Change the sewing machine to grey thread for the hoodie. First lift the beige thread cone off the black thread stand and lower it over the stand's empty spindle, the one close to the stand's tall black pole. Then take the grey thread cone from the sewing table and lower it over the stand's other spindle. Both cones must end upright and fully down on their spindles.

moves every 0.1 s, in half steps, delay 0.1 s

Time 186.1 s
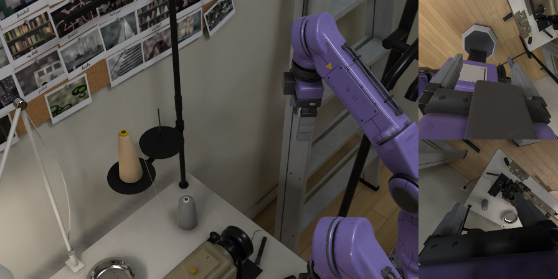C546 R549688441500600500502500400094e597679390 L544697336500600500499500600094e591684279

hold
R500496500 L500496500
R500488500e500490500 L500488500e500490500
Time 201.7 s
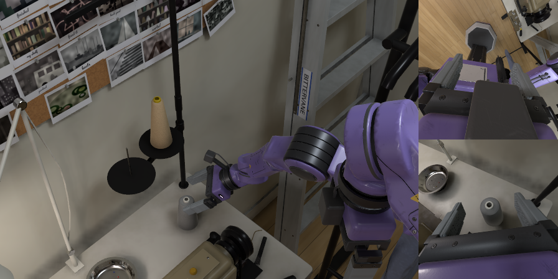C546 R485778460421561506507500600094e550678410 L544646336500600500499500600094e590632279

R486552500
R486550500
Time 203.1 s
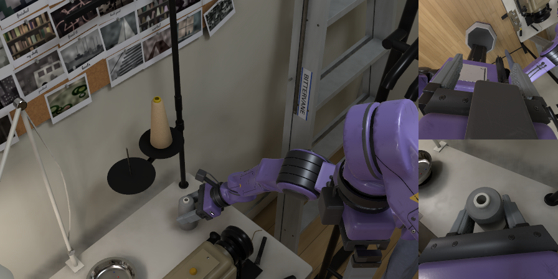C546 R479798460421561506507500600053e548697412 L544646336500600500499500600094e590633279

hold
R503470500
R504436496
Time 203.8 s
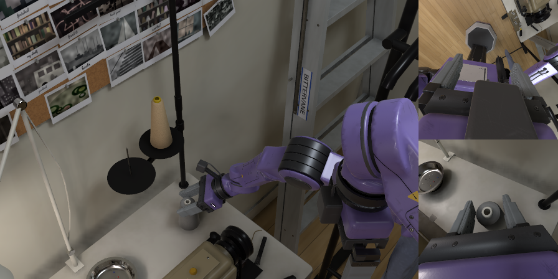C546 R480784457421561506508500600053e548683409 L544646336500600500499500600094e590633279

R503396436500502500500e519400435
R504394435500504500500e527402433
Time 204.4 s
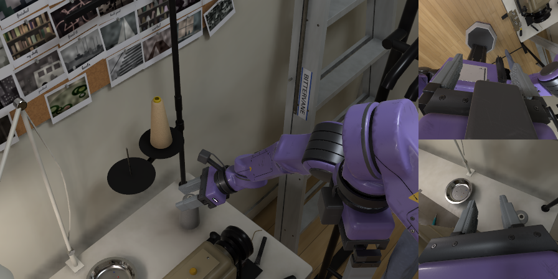C546 R482756441421561509511500599043e554658392 L544646336500600500499500600094e590632279

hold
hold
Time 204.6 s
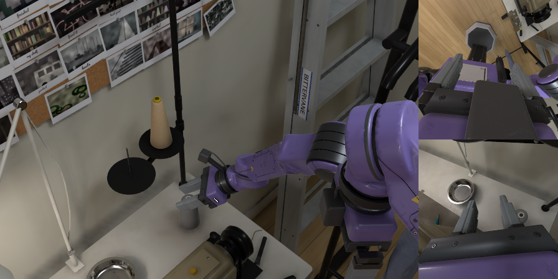C546 R482755440421561509511500599043e555657391 L545646336500600500499500600094e590632279

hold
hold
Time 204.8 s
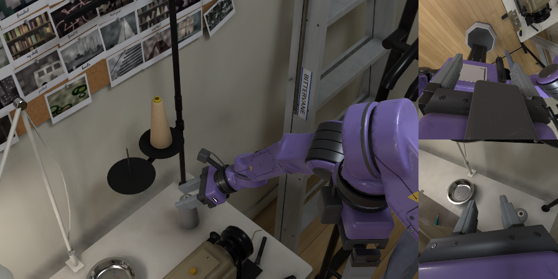C546 R481755441421561509511500599043e555657391 L544646336500600500499500600094e590632279

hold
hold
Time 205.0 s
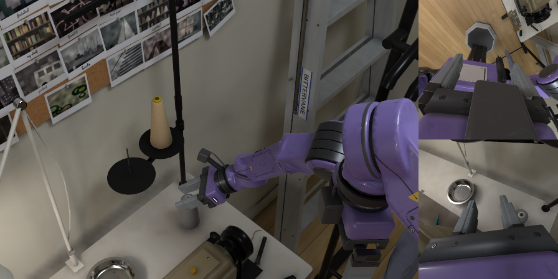C546 R481755440421561509511500599043e555657391 L544646336500600500499500600094e590632279

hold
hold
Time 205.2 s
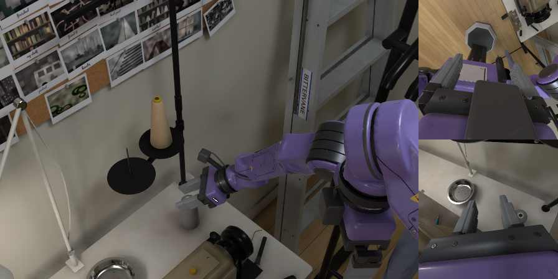C546 R481755440421561509511500599043e555657391 L544646336500600500499500600094e590632279

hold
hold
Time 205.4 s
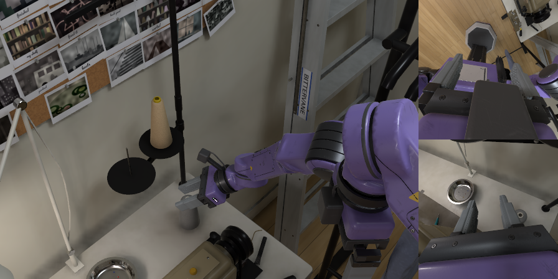C546 R481755440421561509511500599043e555657391 L544646336500600500499500600094e590632279

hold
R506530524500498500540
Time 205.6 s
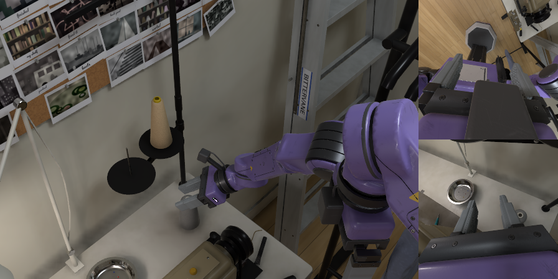C546 R481755440421561509511500599043e555657391 L544646336500600500499500600094e590632279

R513560551500498500540
R518582568500496500540
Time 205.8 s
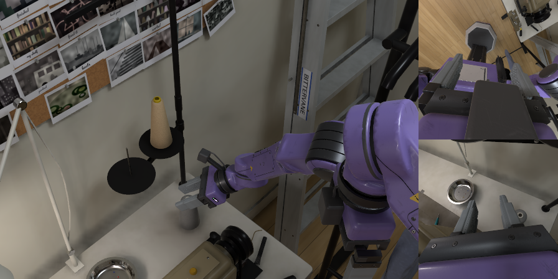C546 R482756441421561508510500599052e554658392 L544646336500600500499500600094e590632279

R517584573500496500512e481574567
R518582571500496500500e486578563
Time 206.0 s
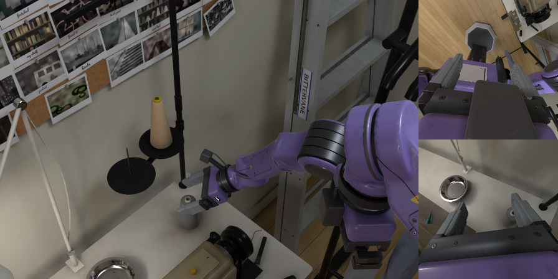C546 R483764447421561508509500600092e552664399 L544646336500600500499500600094e590632279

R520576564e493574559
R515548541501498501500e498550541
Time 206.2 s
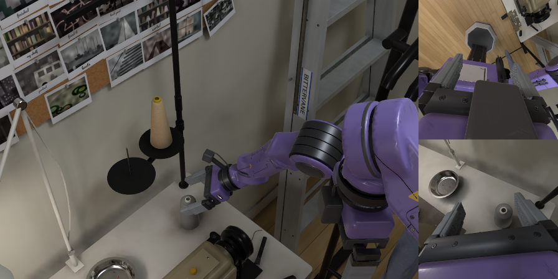C546 R485772454421561506508500600094e551671405 L544646337500600500499500600094e590633279

R507522519
hold
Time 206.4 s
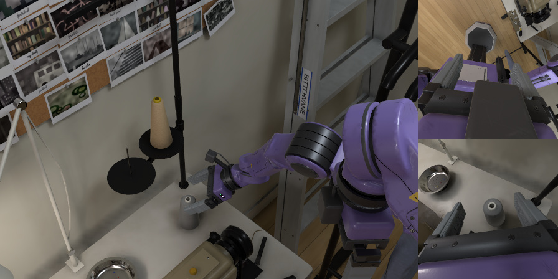C546 R486778459421561506507500600094e551677410 L544646336500600500499500600094e590633279

hold
hold
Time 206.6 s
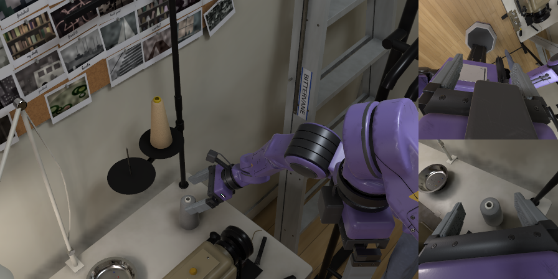C546 R486778460421561506507500600094e550678411 L544646336500600500499500600094e590632279

hold
hold
